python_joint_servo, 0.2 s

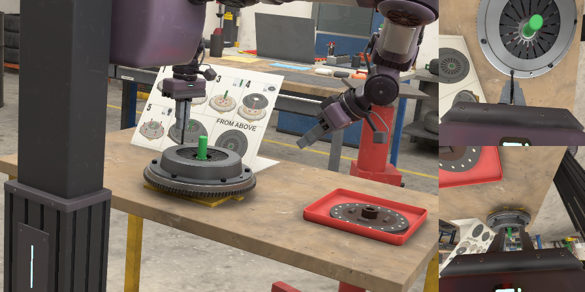R joints 71 91 -95 114 -50 32 25, 351 -272 987, 0 70 -71, -100 0 0, 30. L joints 104 27 -129 106 -55 4 -118, 435 123 938, 0 -1 -100, -97 24 0, 5. Torso joints 823. Base. Camera -891 -815 1296, 83 51 -24, 54 -84 9
right.servo_j([1.231, 1.596, -1.649, 1.987, -0.875, 0.567, 0.428])
right.gripper.move(0.030)
left.servo_j([1.822, 0.472, -2.245, 1.852, -0.967, 0.070, -2.064])
left.gripper.move(0.005)
torso.move(0.823)
base.move(0.000, 0.000, 0.000)

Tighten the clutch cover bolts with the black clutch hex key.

left.servo_j([1.829, 0.463, -2.257, 1.848, -0.958, 0.078, -2.139])
left.gripper.move(0.000)
